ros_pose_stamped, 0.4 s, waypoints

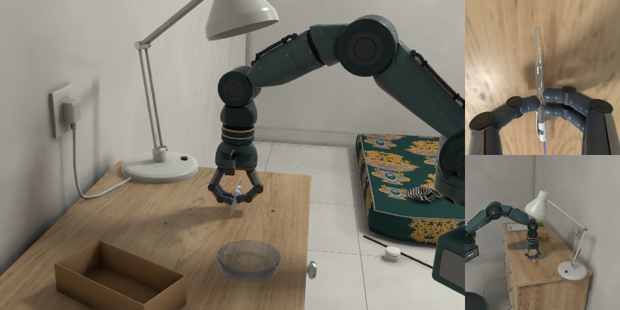R 504 307 13, 2 1 -100, 68 73 2, 2, tips 0 -10 107, 10 7 108, -10 7 108. Camera -256 875 450, 76 -56 -34, -59 -81 2
pose: {position: {x: 0.5043, y: 0.3067, z: 0.0129}, orientation: {x: 0.367, y: 0.930, z: 0.010, w: 0.007}}
gripper: {position: 0.0023}
thumb: {thumb_x: 0.0000, thumb_y: -0.0096, thumb_z: 0.1069}
index: {index_x: 0.0097, index_y: 0.0071, index_z: 0.1082}
middle: {middle_x: -0.0097, middle_y: 0.0071, middle_z: 0.1083}

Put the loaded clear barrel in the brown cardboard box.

pose: {position: {x: 0.4400, y: 0.4345, z: 0.0686}, orientation: {x: 0.170, y: 0.980, z: 0.006, w: 0.108}}
gripper: {position: 0.0005}
thumb: {thumb_x: 0.0000, thumb_y: 0.0008, thumb_z: 0.0996}
index: {index_x: 0.0097, index_y: -0.0016, index_z: 0.1030}
middle: {middle_x: -0.0097, middle_y: -0.0017, middle_z: 0.1031}
